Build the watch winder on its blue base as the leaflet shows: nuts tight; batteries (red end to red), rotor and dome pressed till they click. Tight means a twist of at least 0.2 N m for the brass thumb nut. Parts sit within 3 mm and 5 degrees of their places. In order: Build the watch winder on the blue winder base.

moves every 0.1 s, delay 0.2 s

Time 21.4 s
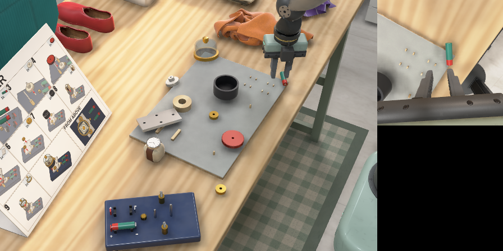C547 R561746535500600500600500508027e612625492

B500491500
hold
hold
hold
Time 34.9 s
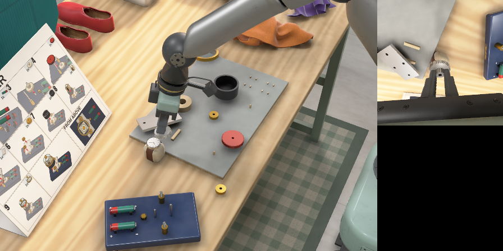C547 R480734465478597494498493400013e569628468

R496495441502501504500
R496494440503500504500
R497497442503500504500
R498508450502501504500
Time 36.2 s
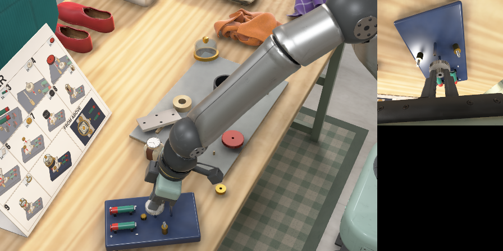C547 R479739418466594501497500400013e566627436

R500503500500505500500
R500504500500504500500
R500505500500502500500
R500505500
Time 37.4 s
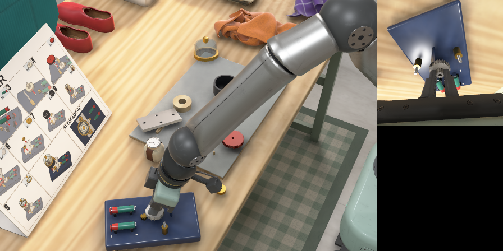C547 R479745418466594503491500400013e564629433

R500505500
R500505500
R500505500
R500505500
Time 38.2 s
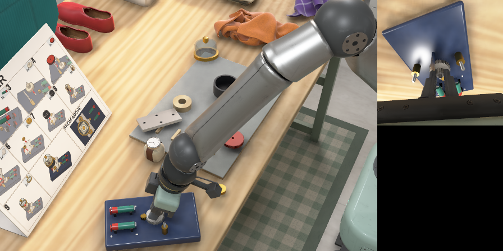C547 R479749418466594503491500400013e562631432

hold
hold
hold
hold
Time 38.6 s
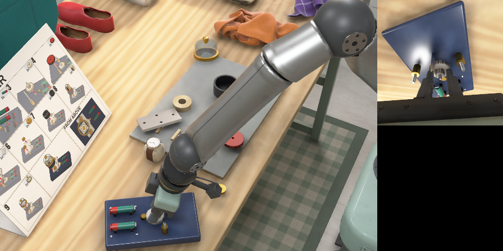C547 R479749418466594503491500400023e562631432

R500500500
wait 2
R500494500
R500485500
R502473503500500499500
R506466508500501498500
R518472521499501497500
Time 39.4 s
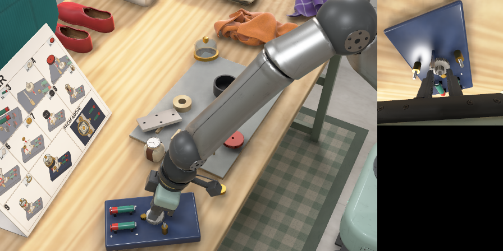C547 R479746418466594503491500400023e563629432

R529486534499501494540
R534499542499502493540
R536507544499502492540
R537510544499501492514
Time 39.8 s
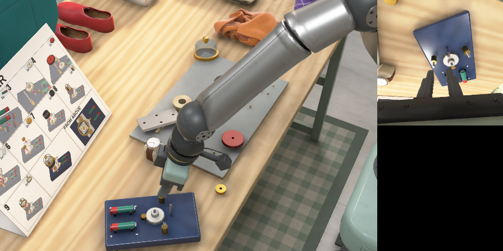C547 R486735427471596503490500401023e572622440

R536511544498502492500
R536511544498502492500
R536510544499502493500
R536510544499502493500
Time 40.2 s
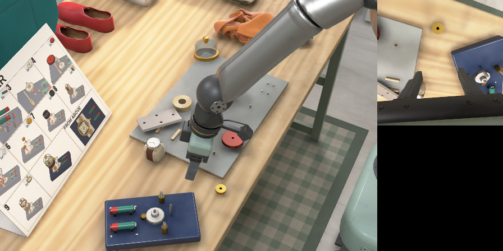C547 R502739447482598502487499401068e578619450

R535510543499501492500
R533509539500501493500
R529507533500502494500
R520505524500501496500
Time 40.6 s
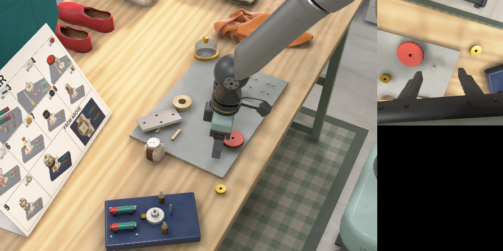C547 R517743467493600500485499401068e582618460

R511504515500501497500
R506502507
hold
hold
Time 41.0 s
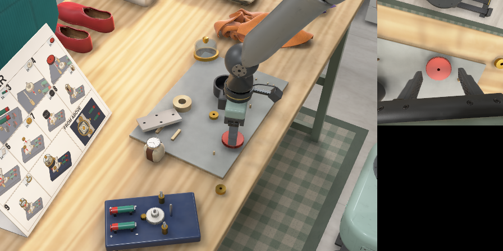C547 R526746478500600500483500401068e583618464

hold
hold
R499504499
R499508499499499500500
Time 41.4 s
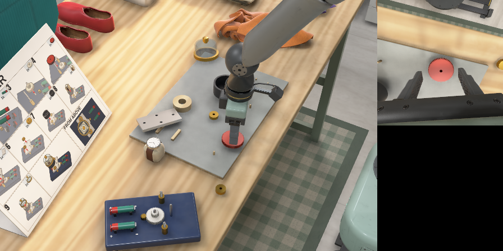C547 R527746479500600500482500402068e583618464

R499513500
R500515500
R500513499
R500509500
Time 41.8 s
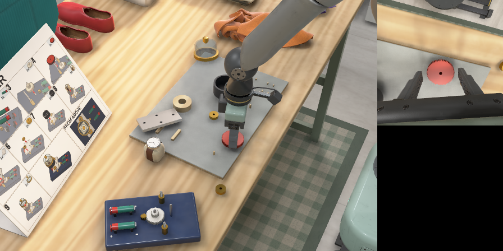C547 R527750478500600499483499401068e581619466

R500505500
hold
hold
R500500500500500500460
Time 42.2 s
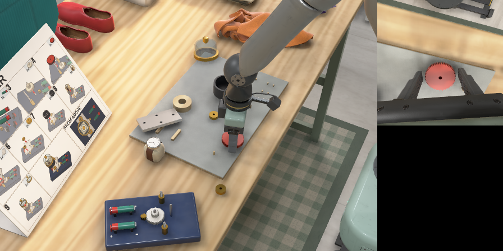C547 R527753478500600499483499401068e578621467

R500500500500500500460
R500500500500500500460
R500500500500500500490
R500500500500500500490
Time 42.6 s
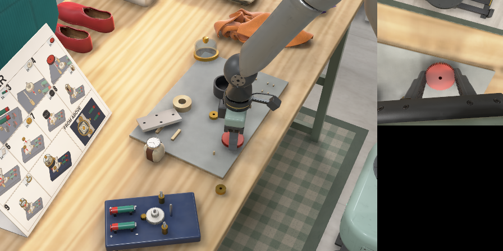C547 R527754478500600499483499401052e578621467

R500500500500500500490
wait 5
R500493500
R499484499
R495471492500499500500
R489464483500497500500
R480471469500495500500
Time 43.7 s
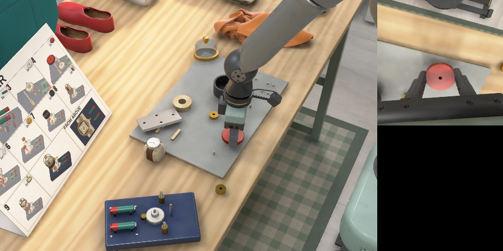C547 R526749478500600499483499401052e580620466

R471483457500493500500
R467491451500492500500e486506488
R467493450500492500500
R467493450500492500500
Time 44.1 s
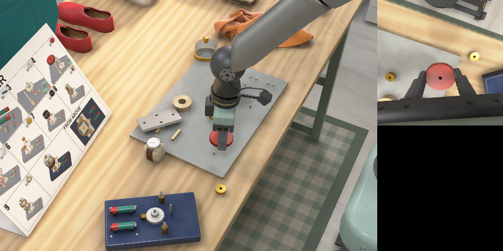C547 R516737462500600500492500400052e583617459

R467494449500493500500
R467494450500493500500
R468494451500492500500
R470496454500492501500
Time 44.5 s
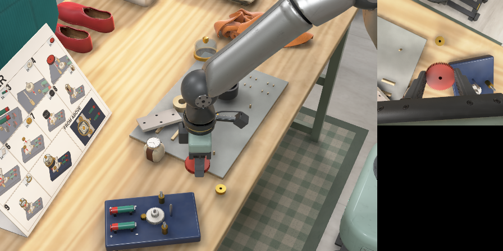C547 R502735439501600500504500400052e575621452

R474500461500494501500
R484507476
R493512490499498500500
R498508498
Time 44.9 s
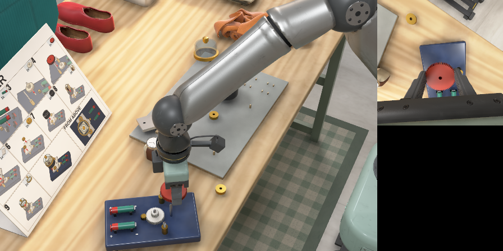C547 R490734420500600500514500401052e565628445

hold
hold
hold
R501501500
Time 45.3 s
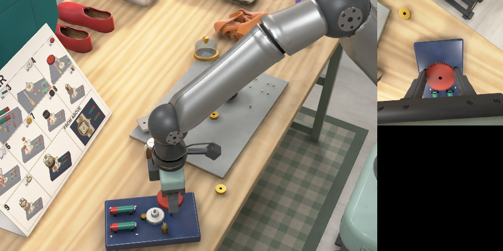C547 R489737419500600500515499401052e562630444

R501503500500502500500
R500505500500504500500
R500505500
R500505500
R500506501
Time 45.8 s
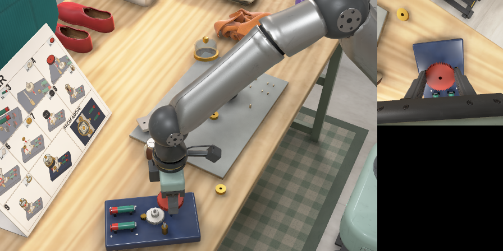C547 R490738419500600499512499401052e562630444

R500506500
R500505500
R500505500
R500505500
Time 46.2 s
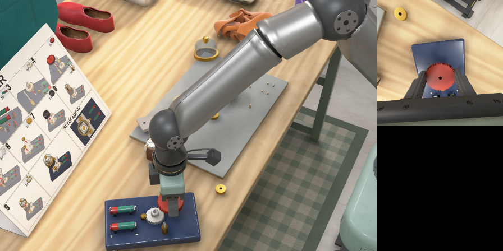C547 R490741419500600499512499401052e561631444

R500505500
R500505500
R500506500
R500506500
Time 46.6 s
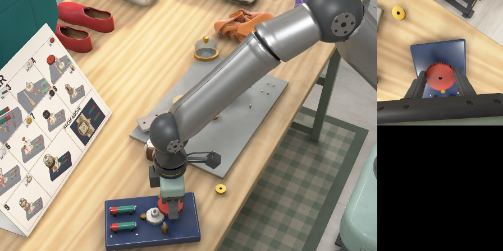C547 R490743419500600500512499401052e560632444

R500505500
R500505500
R500505500
R500505500
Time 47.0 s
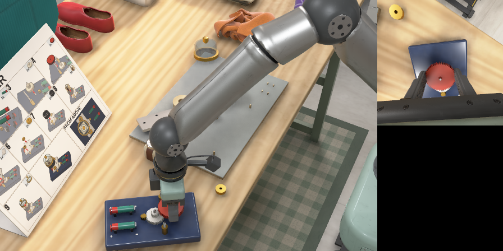C547 R490745419500600500512499401052e559633443

R500505500
R500506500
R500506500
R500505500
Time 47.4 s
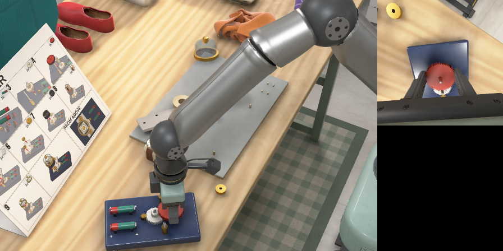C547 R490748419500600500512499401052e558634443

R500503500
R500502500
hold
hold
R500500500
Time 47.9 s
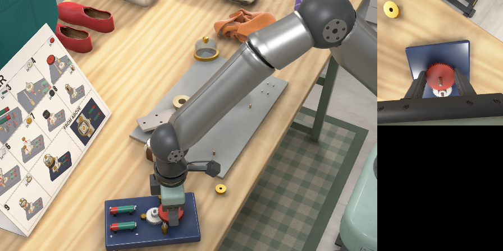C547 R490749419500600500512500401052e557635443

hold
hold
hold
R500500500500500500511
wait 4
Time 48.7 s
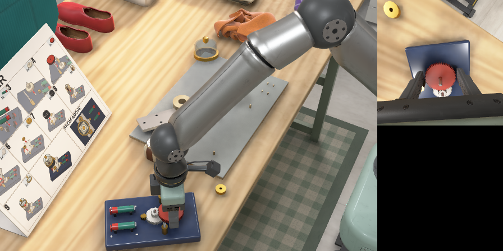C547 R490749419500600500512499401063e557635443

hold
R500494500
R500485500
R499471503
R497462510500499500500
R493469528499497498500
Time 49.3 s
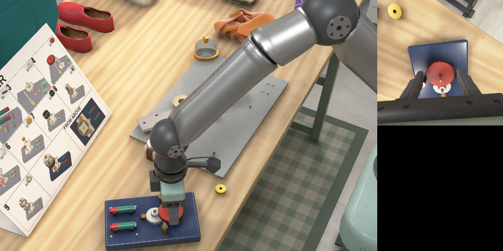C547 R490745419500600500512499401063e558634443

R489484546497495497508
R486499555496493496500
R486505556496493496500
R485508557497493496500
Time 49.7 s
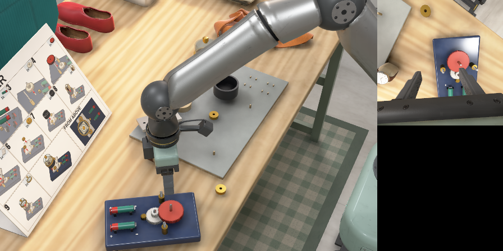C547 R486734434503600497517496402071e562631450

R485508558497493497500
R485508557496494497500
R486508557496494497500
R486509556496493497500
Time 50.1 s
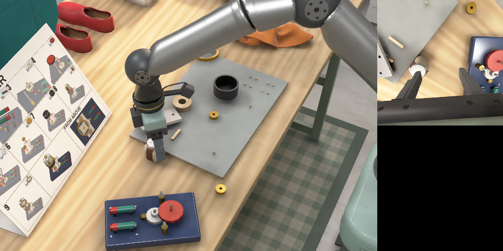C547 R479737459510599492527490404071e556639464

R486508555497493497500
R487509552497494498500
R489511544497495498500
R493513527498497499500
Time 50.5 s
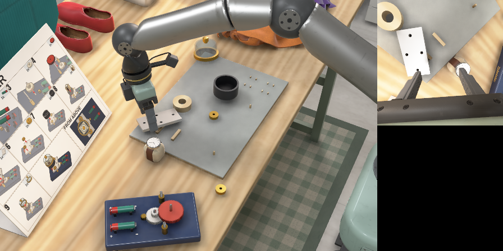C547 R472740484516598487536482409071e549655476

R496514510
R499508502
hold
R500500500
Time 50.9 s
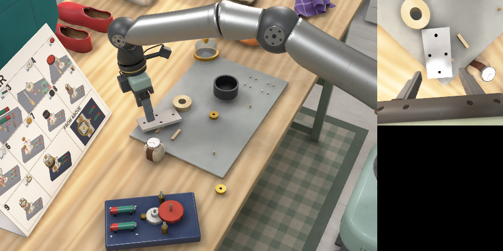C547 R469746494518597485540479411071e545669481

hold
R500501500
R500504500
R501508499
R502514498499500499500
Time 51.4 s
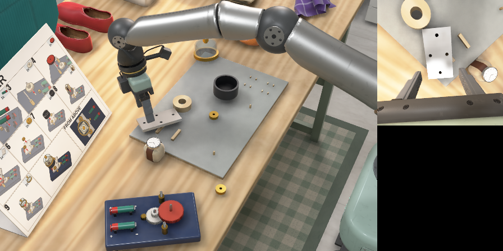C547 R469746494517597485539480410071e545669481

R502517497
R501515497
R501509498
R500504499
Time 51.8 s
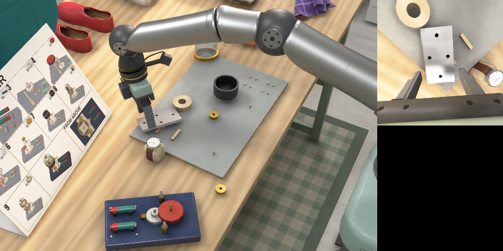C547 R470752493518597485539478411071e544671482

hold
R500500500
R500500500500499500460
R500500500500500500460
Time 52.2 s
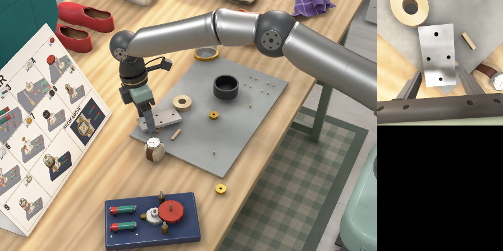C547 R470754493518597485539479411071e544672482

R500500500500500500460
R500500500500500500490
R500500500500500500490
R500500500500500500490
hold
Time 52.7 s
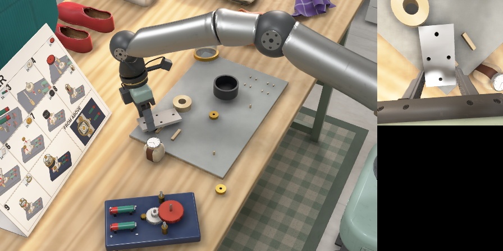C547 R470754493518597485540479411057e544672482

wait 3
R500493500
R500485499
R501471497500499501500
R502462491500496501500
R504467475501489503500
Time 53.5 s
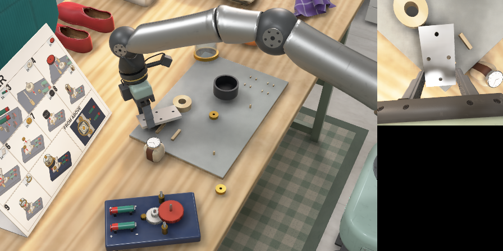C547 R470750492518597485540479411057e544670481

R507479458501482505500
R509488448501477505500
R509495446502475505500
R509498444502475505500
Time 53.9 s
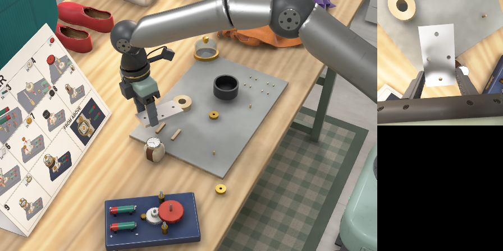C547 R472737479515598489559483421057e549655477

R510497444502476505500e509478482
R510497445502476505500
R509498445503475504500
R509498444503475503500
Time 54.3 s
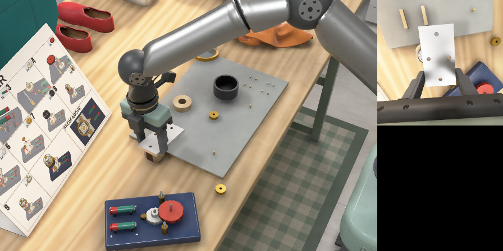C547 R477736454509600497585491448057e554643468

R509498444503475503500
R509498446504475503500
R509498447504476503500
R508499455504480502500
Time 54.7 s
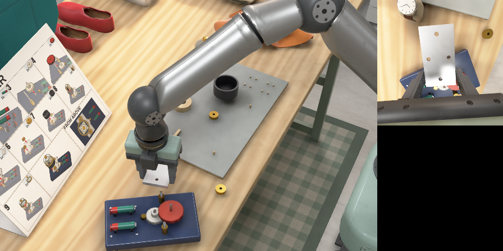C547 R482736430503600504599497485057e556638458

R506501465503485501500
R503507479502491500500
R501511491501496500500
R500507498
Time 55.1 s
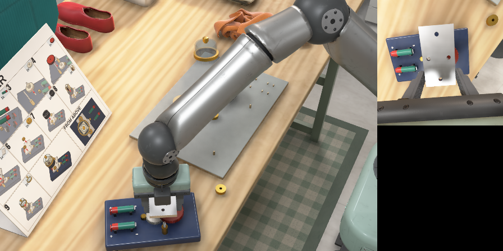C547 R485736412499599510599500512057e555637448

hold
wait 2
R500501500
R501503500501499499500
R501505500
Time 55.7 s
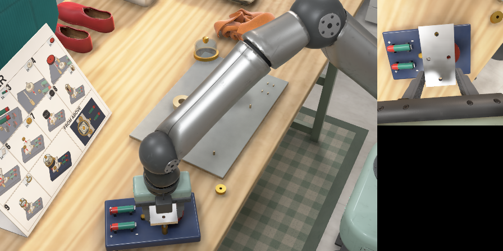C547 R485739410498599510599500514057e554638446

R500505500
R500505500
R500505500
R500504500
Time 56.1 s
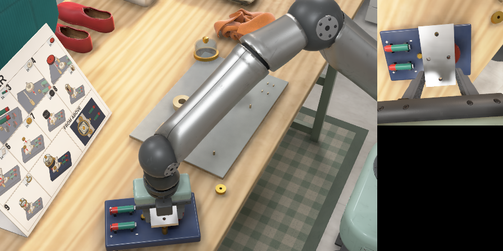C547 R485741410499599511599499515057e553639446

R500504500
R500505500
R500505500
R500505500
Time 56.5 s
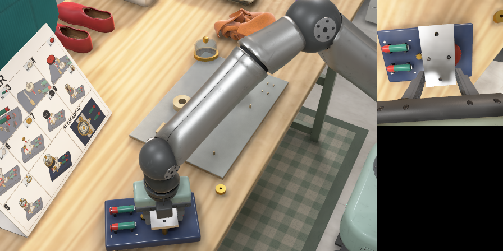C547 R485743410499599511599499515057e552640446

R500505500
R500505500
R500503500
R500502500
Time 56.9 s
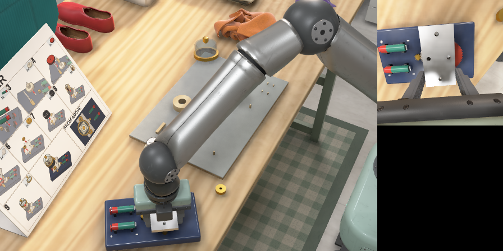C547 R485745410499599511599499515057e552641446

hold
hold
R500500500
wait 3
R500500500500500500510
R500500500500500500509
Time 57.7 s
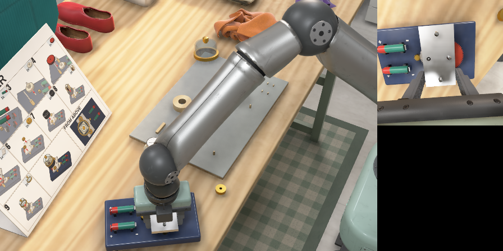C547 R485746410499599511599499515057e551641446

hold
hold
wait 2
R500494500
R500486500
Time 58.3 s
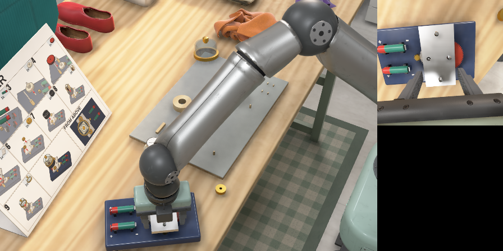C547 R485746410499599511599499515066e551641446

R502472502
R507463506500499500500
R520472518498496499500
R533490531497493499472
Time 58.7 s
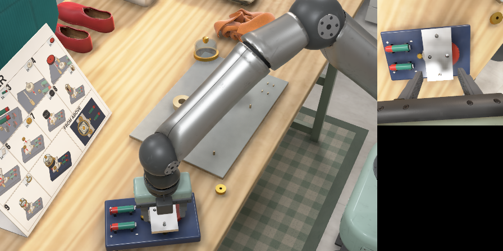C547 R486737411499599511599499515066e554638446

R539504538497493499500
R541512538497493499500
R541516538496492499500
R540518537496492499500
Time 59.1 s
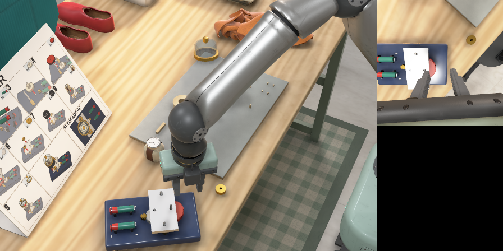C547 R500734425499600507597499525038e566627455

R532524529497494499500
R523529521498496499500
R512525512
R504517504500499500500
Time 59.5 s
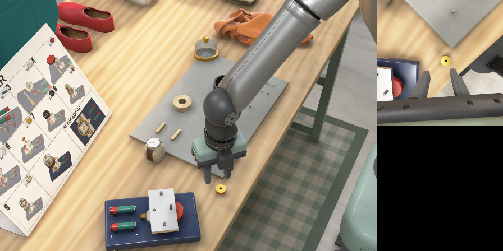C547 R515744440500600502594500535038e576622464

R501509500
R500503500
hold
hold
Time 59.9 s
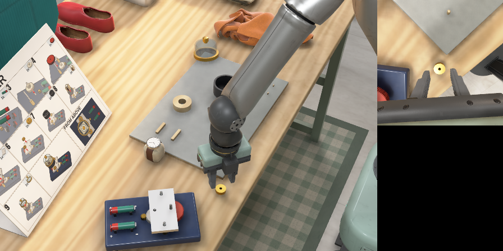C547 R518750442500600501593500536038e573625466

R500503500499500500500
R499508500498500500500
R499513500498500500500
R499516499498500500500
R500513499
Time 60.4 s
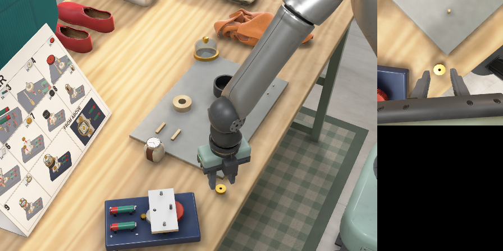C547 R517752442500600500593500536038e572626467

R500509500
R500504500
hold
R500500500
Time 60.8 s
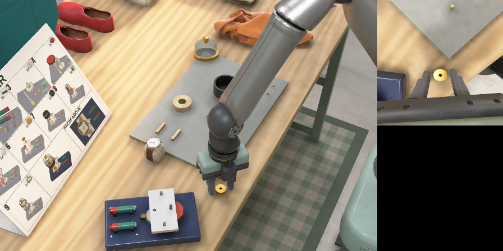C547 R517758441500600498593501536038e568629468

R500500500500500500462
hold
hold
hold
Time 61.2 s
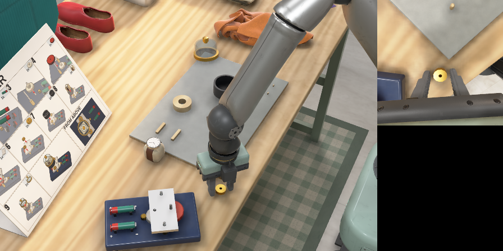C547 R517758441500600498593501536025e568629468

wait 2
R500494500
R500485499
R497472497500497500500
R492463493500493500500
